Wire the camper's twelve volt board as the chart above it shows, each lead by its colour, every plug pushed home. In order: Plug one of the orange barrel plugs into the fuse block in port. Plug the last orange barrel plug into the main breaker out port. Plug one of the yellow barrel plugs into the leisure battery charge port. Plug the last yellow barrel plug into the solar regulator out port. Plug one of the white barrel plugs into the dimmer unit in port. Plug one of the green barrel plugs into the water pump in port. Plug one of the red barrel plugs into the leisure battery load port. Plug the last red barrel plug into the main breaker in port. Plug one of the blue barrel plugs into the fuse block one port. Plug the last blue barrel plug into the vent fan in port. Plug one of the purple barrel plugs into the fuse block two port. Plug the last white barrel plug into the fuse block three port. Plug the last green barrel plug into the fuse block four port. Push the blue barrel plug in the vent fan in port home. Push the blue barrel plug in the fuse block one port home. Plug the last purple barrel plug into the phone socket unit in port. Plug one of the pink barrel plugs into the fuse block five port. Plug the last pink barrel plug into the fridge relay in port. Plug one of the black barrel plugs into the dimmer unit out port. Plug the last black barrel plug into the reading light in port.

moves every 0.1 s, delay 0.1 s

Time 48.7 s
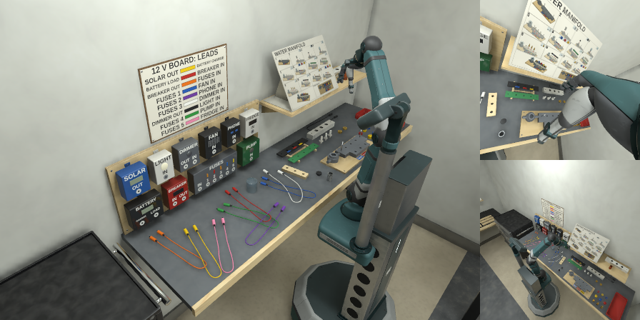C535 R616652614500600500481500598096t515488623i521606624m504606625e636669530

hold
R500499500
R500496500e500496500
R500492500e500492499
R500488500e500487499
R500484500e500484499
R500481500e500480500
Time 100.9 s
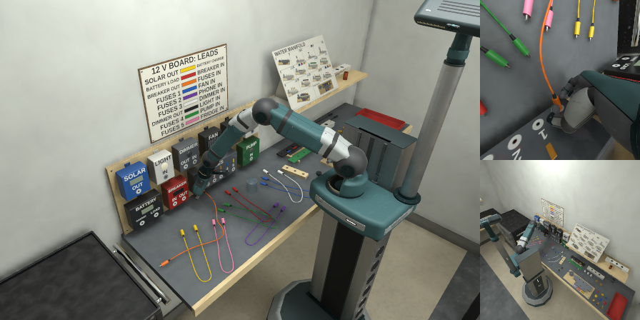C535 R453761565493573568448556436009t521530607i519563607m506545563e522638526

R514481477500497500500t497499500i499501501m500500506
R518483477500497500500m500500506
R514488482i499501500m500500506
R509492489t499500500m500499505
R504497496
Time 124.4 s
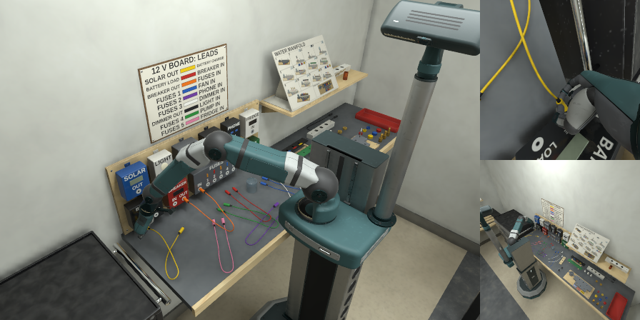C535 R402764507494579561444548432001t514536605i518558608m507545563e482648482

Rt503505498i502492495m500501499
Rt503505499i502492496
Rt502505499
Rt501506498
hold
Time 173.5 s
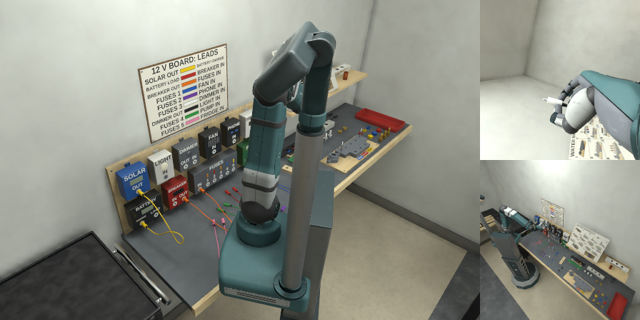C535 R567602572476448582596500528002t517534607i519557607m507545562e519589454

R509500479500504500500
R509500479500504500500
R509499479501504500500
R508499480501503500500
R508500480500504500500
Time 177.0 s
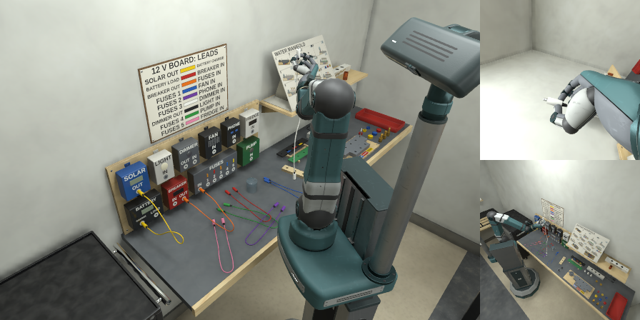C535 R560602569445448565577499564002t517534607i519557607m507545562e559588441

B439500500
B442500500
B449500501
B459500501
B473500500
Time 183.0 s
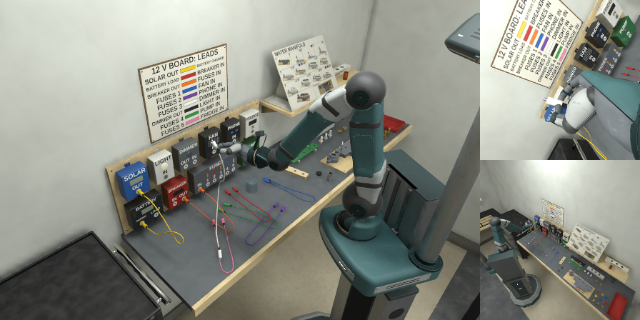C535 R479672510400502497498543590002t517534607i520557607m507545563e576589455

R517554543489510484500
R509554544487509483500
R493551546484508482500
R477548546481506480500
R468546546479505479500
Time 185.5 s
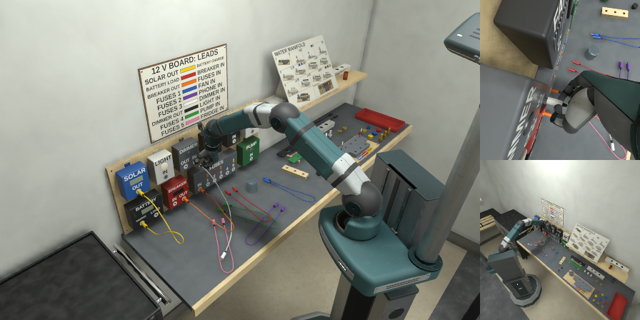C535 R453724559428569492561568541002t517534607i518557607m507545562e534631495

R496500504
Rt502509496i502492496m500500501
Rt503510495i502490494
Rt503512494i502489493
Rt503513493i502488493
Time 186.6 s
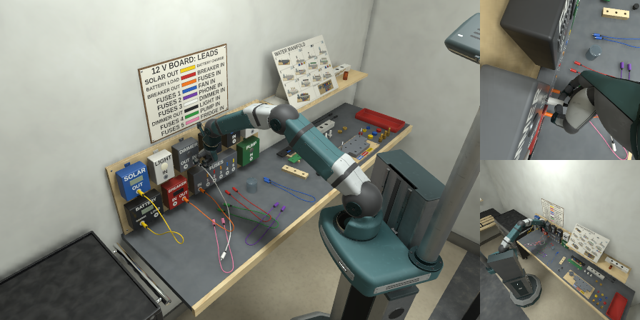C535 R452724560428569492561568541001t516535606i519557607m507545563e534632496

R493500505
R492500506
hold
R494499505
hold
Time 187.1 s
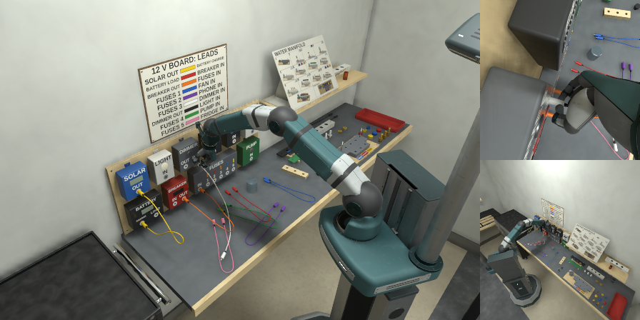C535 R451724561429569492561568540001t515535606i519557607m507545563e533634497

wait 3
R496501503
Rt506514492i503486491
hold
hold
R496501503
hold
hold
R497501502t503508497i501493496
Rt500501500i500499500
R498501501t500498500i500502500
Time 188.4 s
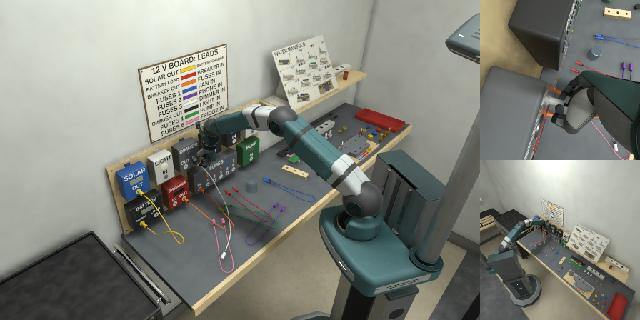C535 R451724561428569492561568541002t515535606i519558607m507545563e533634497

R499501500t500495500i500504500
R502498501t500492501i499508500m500499503
R507493501t502492502i499508501m500500506
R515486498500501500500t502496501i499505501m500500506
R521482493500502500500t502500500m500500506
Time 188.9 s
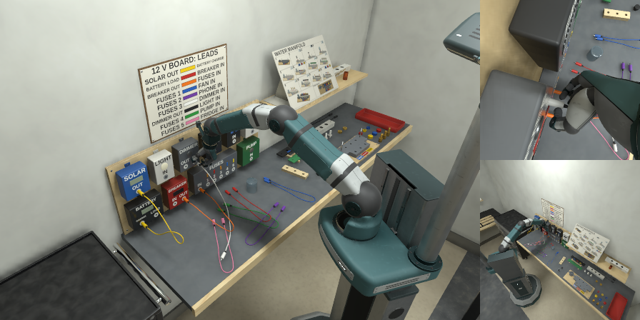C535 R452722561428569492561568541014t516526607i518566607m507544567e535630496

R524481487m500499505
R524484482m500499504
R518490480500498500500
R511497479501496500500
R503507472503491501500
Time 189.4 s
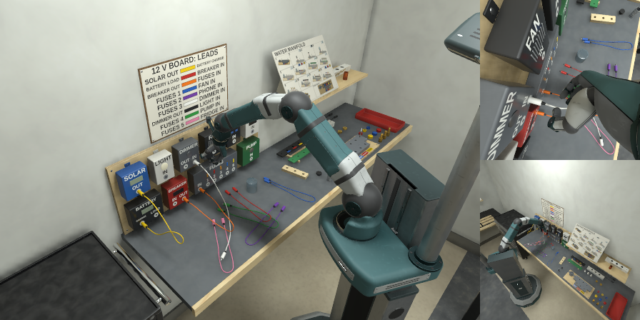C535 R463714553428569493561568541013t517527607i517567608m507543574e543616489

R497514463505486501500
R492520453507481502500
R487524446509478503500
R483527443510475504500
R480528443511474504500
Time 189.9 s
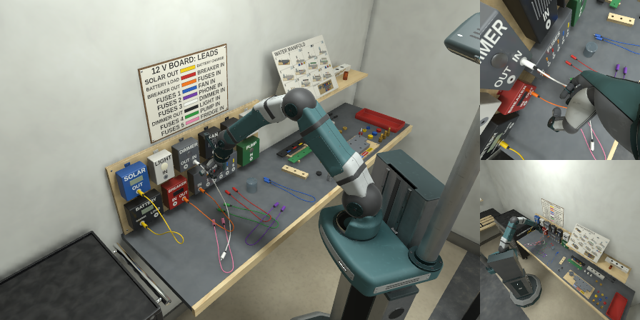C535 R459725527430568476537562569013t517527607i517567608m507543574e540613481

R479528443511474504500
R479527445511475504500
R481524451510478504500
R483520459508482503500
R488514471505488503500
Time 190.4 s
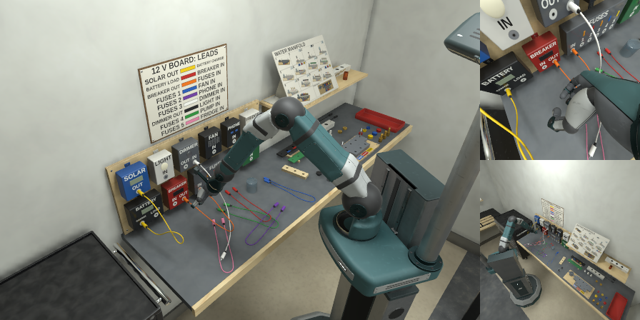C535 R450737502439569462503550587013t517527607i517567608m507543574e530618474

R492508481503493502500
R496504491502496501500
hold
R500500499
hold
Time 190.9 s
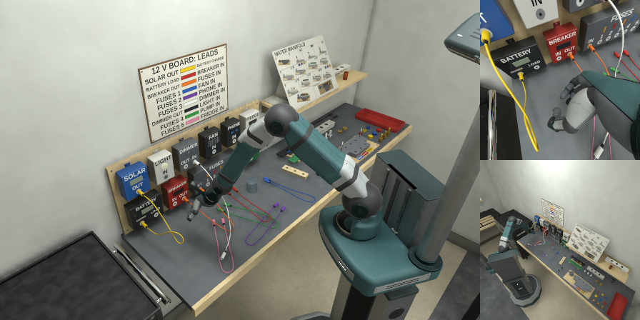C535 R447741496441570459493545589013t517527607i517567608m507543574e528619472

B499500499
B495500492
B488500480
R501499501 B479501465
B471501451
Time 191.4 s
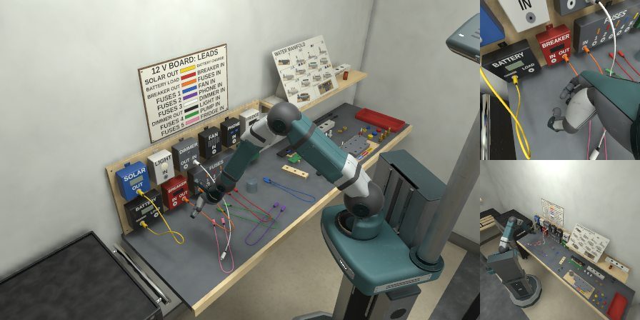C535 R457741509438570464500545589013t517527607i517567608m507543574e534619477

R502499501 B465502440
R501499501 B460503432
B456503427
B455503427
B456503427
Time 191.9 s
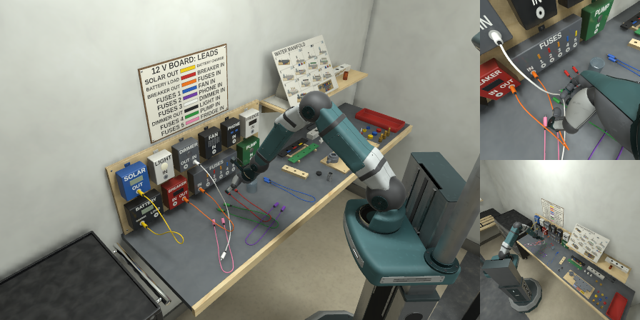C535 R494741544432570479520545587013t517527607i517567608m507543574e564619497

R500500500500501500500 B459503431
B464502440
R500501500500500500500 B470502451
R499501499 B477501462
R498500499 B485501477
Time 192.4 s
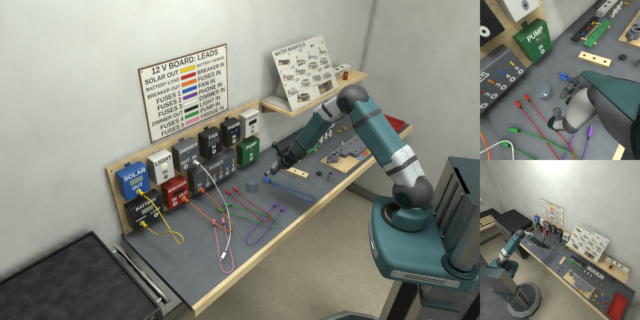C535 R534741568428570494538546581013t517527607i517567608m507543574e592620507

B494500491
R498500499
R499501500
hold
hold
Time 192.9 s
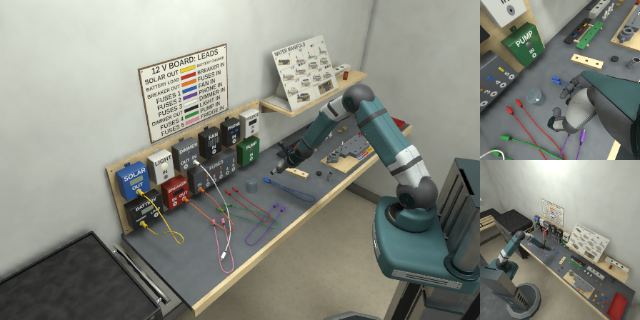C535 R536741569428570495539546580013t517527607i517567608m507543574e594619508

hold
hold
R495504498501498500500
R488509495503494500500
R477517490506489499500
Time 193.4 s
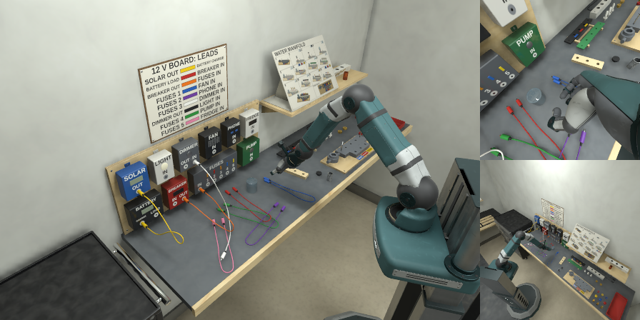C535 R533743568429570493534543583013t517527607i517567608m507543574e593621508

R467524485509485499500
R457532480512480499500
R450536478514478499500
R446539476515477499500
R446538477516478500500
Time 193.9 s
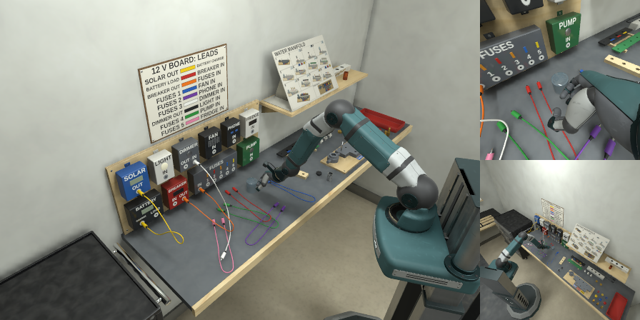C535 R512759558435574485505524597013t517527607i517567608m507543574e578638508

R451534481514481500500
R458528486512485500500
R469518493508490501500
R480509499505495501500
R491503501
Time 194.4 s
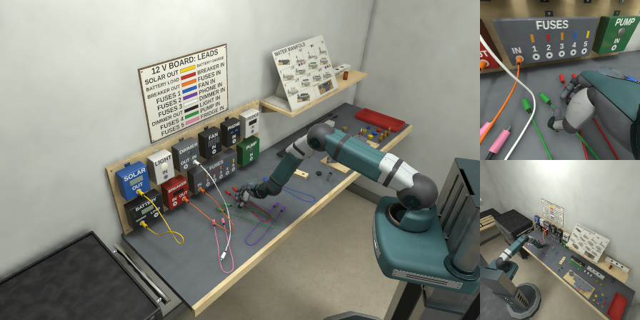C535 R492772553439578484481506598013t517527607i517567608m507543574e568656506

hold
R500500500500500500500
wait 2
R493503501
R486506502500499500500
R483512503
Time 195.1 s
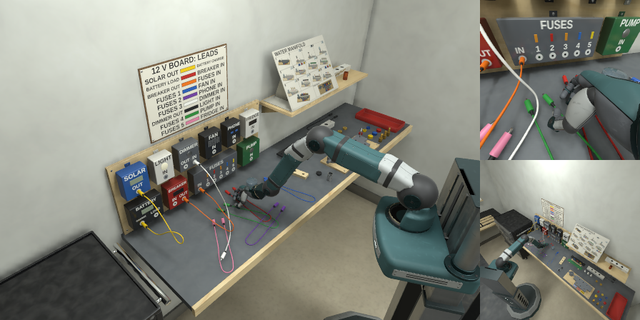C535 R489774553439578483480506598013t517527607i517567608m507543574e567659506

R483515504500499500500
R487514503500499500500
R492510502
R497506502
hold
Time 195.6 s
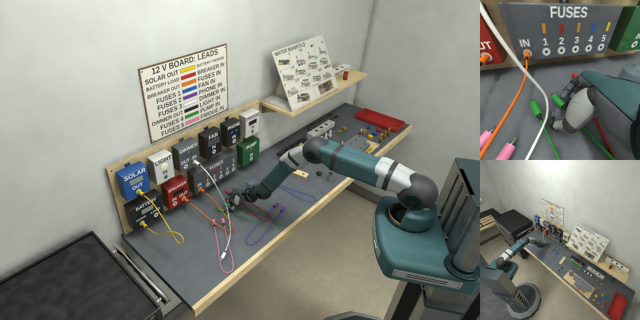C535 R483779555439578483479505598013t517527607i518566606m507543574e566668505

R500503500i499502502
Ri499503502
Rt501505500i500497502
hold
Ri500496501
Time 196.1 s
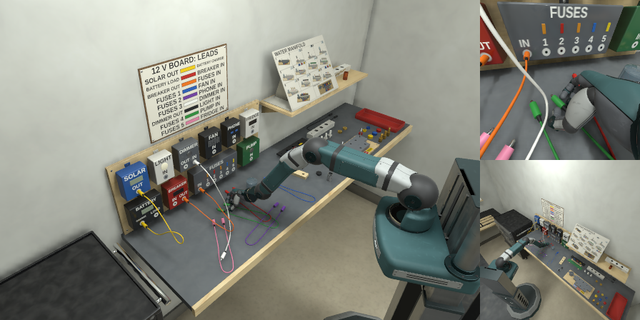C535 R483779555439577483479505598008t518530607i518563607m507543574e566668505

Rt500503500i500496501
Ri500496501
R500503497t500500499i500499500
Rt501505496i501494496m500500498
Rt501511493i502489493m500500497
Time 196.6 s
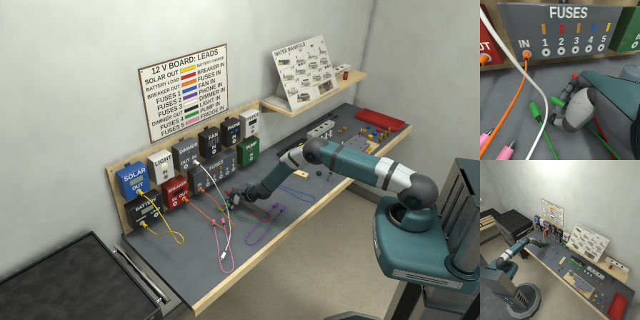C535 R483779555439578483479505598003t518533605i518559606m507543573e566668505

R500502498t501513494i502488494m500500497
R500495500t501514494i502487494m500500497
R500488500m500500497
R500483500t502512496m500500497
R500483499t502507498i502491496m500500497
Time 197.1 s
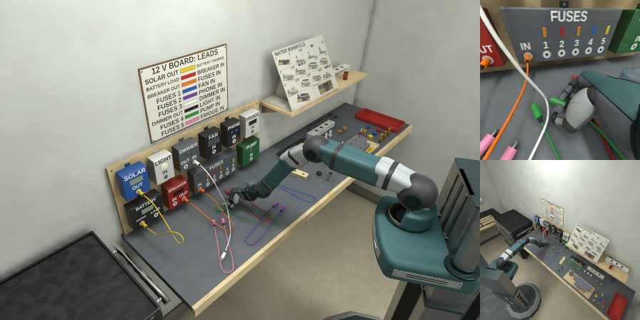C535 R483775555439578483479505598001t517535605i518558607m507544568e566664505

R500489500t501504499i501494497m500500497
Rm500500497
Rt501505498m500500497
Rm500501498
hold
hold
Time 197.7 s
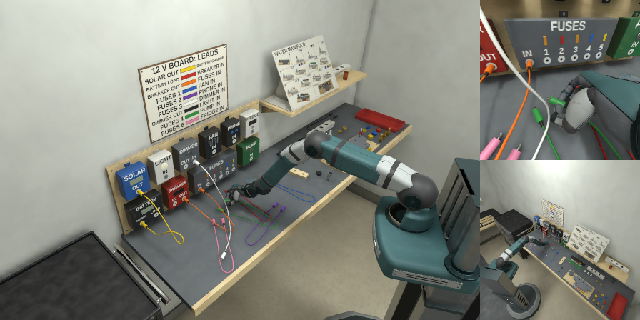C535 R483772555439578482479505598002t517534606i518558608m507545563e566662505

hold
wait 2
R501493499500500501500
R504485498500501502500
R511473494501502504500
R519464491501503507500
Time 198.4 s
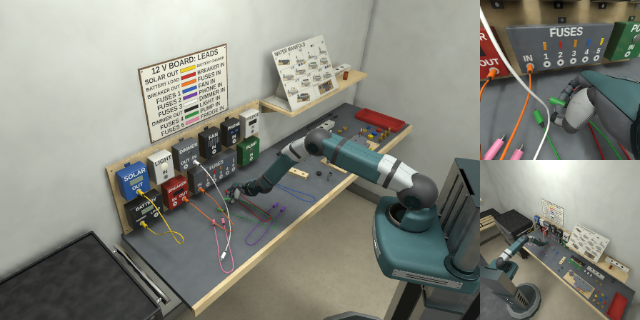C535 R485766554437576484480504598002t517534606i518558608m507545563e567655504

R526454487501505511500t502506498i502493496
R532448483501506513500t502507497i502491495
R535445481501506514500t502509496i502490493
R535444481501505515500t502510495i502489492
R535444481501505516500t502512495i502488492
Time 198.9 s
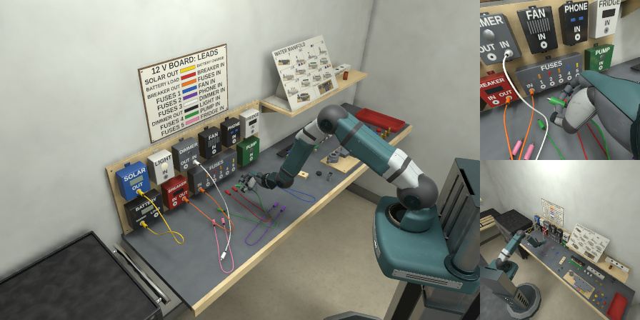C535 R503735545418557494491497600002t517534606i521558607m507545563e576630500

R535445481501505516500t503513494i502486491
R533444482501505517500
R530442483501505520500t504515493i501485491
R525440485500504523500t503515493i503486491
R520439488499503526500
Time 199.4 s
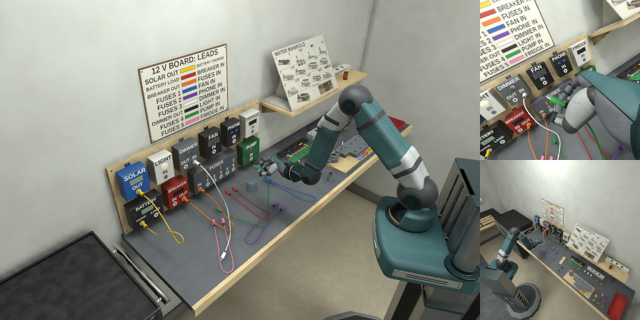C535 R519703537403525502501495600001t518535606i518557607m507545563e589612492

R513437492499502530500
R507436495498500533500
R501436498498498535500
R499437500498495536500
R499442500498494533500
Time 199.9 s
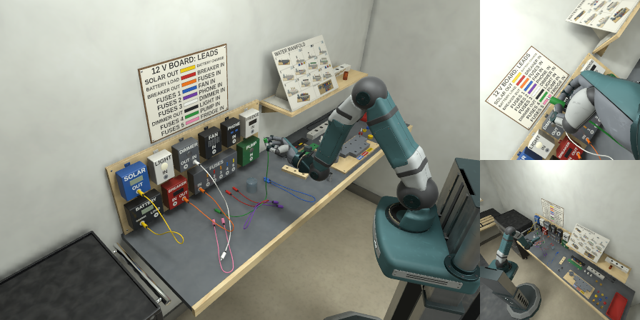C535 R521668535406467500500499600001t518535606i519557607m507545563e594606488

R499448500498493528500
R499457500499495518500
R500465500500498508500
R501471500
R501472501500500501500t502511496i502489493m500501499
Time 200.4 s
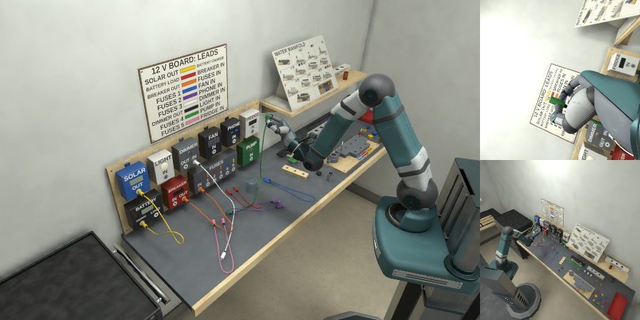C535 R522649535415448495494500600001t518535606i519557607m507545563e599601483

R500472501t502506498i501492495
R500470500i501493496
R500463500
R500454500
R501447500
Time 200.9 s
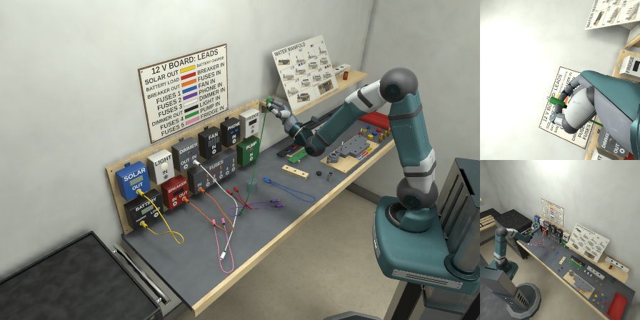C535 R521630535415447495494500600002t518534606i518557608m507546562e611593473

R501444500i502492495
R501446500
R500453500
R500466501
R500479501
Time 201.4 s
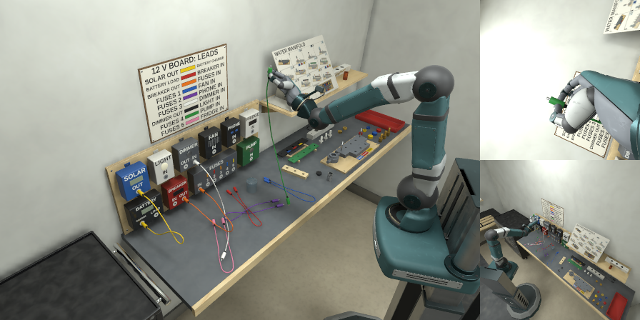C535 R522604535415447495494500600002t518534606i519557608m507546562e625589463

R500490501
hold
hold
hold
R501500500
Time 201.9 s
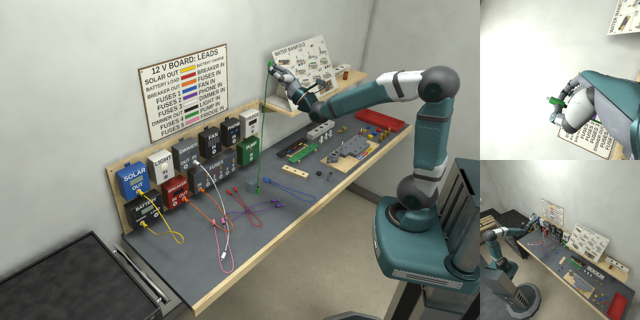C535 R522602535415447495494500600002t518534606i519557608m507546562e626589462

hold
hold
hold
hold
hold
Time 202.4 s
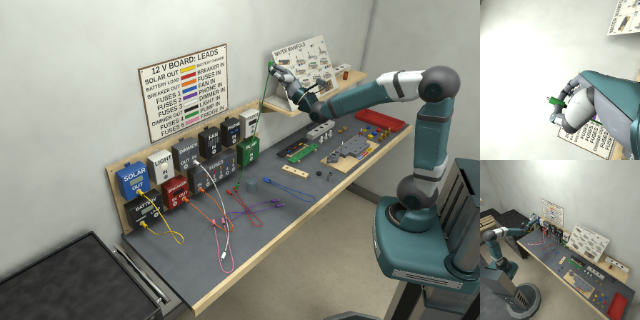C535 R522602535415447495494500600002t518534606i519557608m507546562e626589462

hold
hold
hold
hold
hold
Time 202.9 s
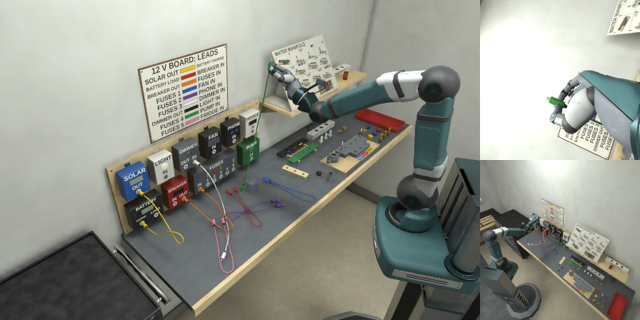C535 R522602535415447495494500600002t518534606i519557608m507546562e626589462

hold
hold
hold
hold
hold
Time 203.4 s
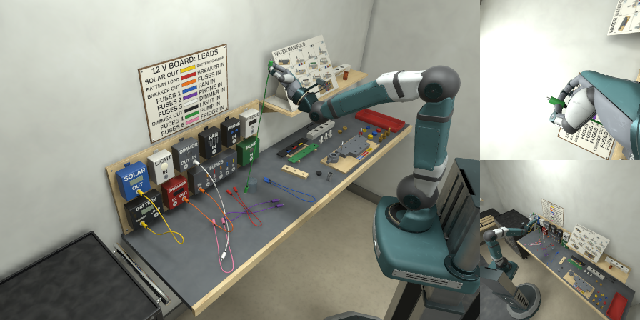C535 R522602535415447495494500600002t518534606i519557608m507546562e626589462

hold
hold
hold
hold
hold
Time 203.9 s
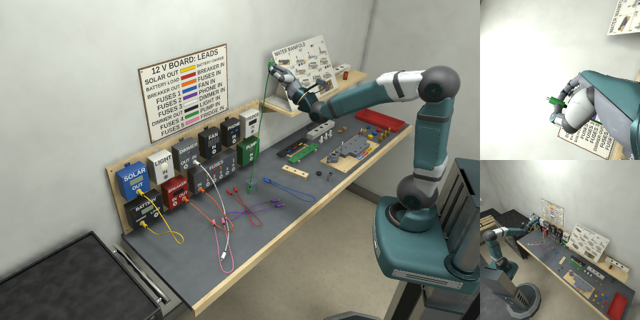C535 R522602535415447495494500600002t518534606i519557608m507546562e626589462

hold
hold
hold
hold
hold
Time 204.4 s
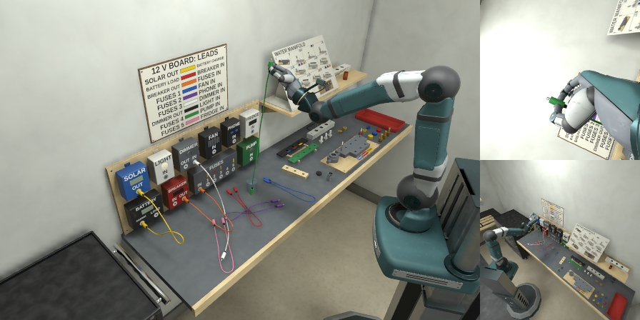C535 R522602535415447495494500600002t518534606i519557608m507546562e626589462

hold
hold
hold
hold
hold
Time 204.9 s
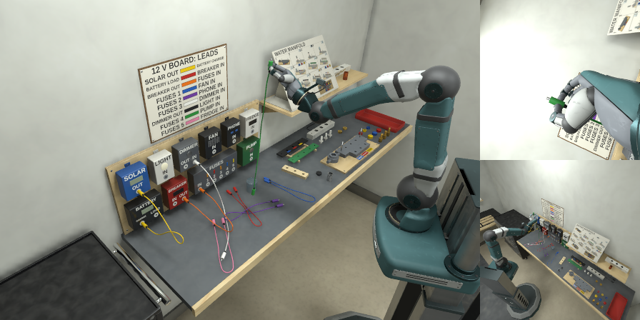C535 R522602535415447495494500600002t518534606i519557608m507546562e626589462

hold
hold
hold
hold
hold
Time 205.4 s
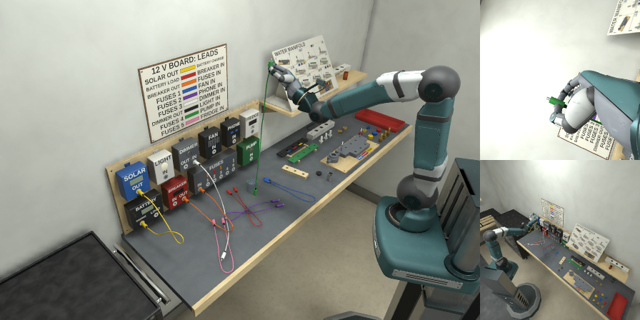C535 R522602535415447495494500600002t518534606i519557608m507546562e626589462

hold
hold
hold
hold
hold
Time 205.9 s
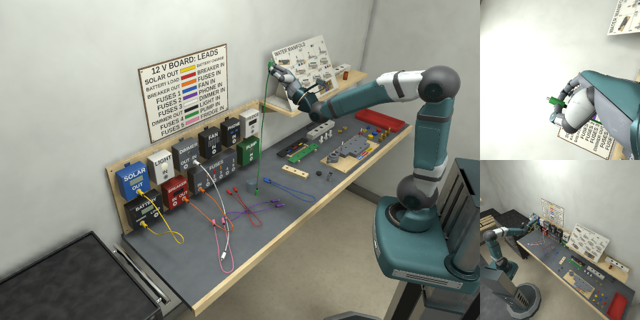C535 R522602535415447495494500600002t518534606i519557608m507546562e626589462

hold
hold
hold
hold
hold
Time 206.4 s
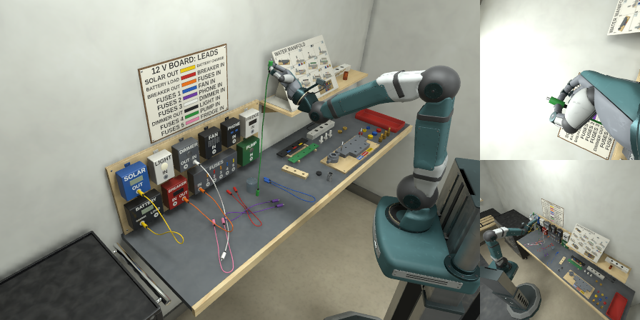C535 R522602535415447495494500600002t518534606i519557608m507546562e626589462

hold
hold
hold
hold
hold
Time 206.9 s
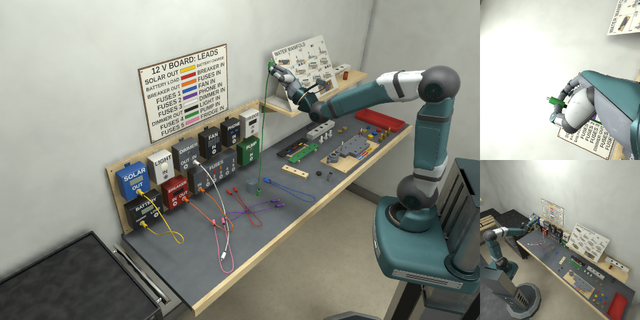C535 R522602535415447495494500600002t518534606i519557608m507546562e626589462

hold
hold
hold
hold
hold
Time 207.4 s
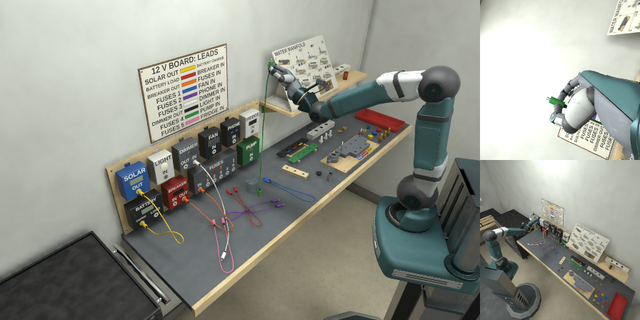C535 R522602535415447495494500600002t518534606i519557608m507546562e626589462

hold
hold
hold
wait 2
B500500504
B500500517
